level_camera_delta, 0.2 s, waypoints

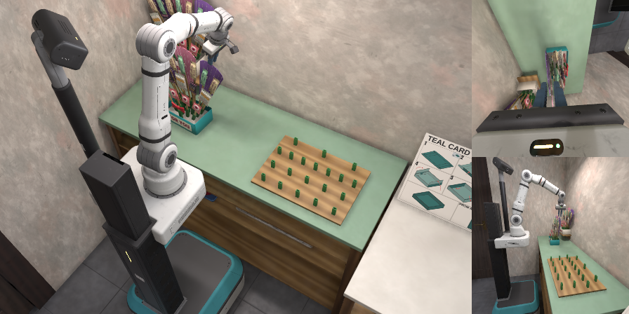R -157 1166 1436, -24 95 19, -61 0 -79, 13. Base. Camera 1566, -4 78 63, 100 5 0

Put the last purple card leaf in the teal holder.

R486468475495499494540 B500500500
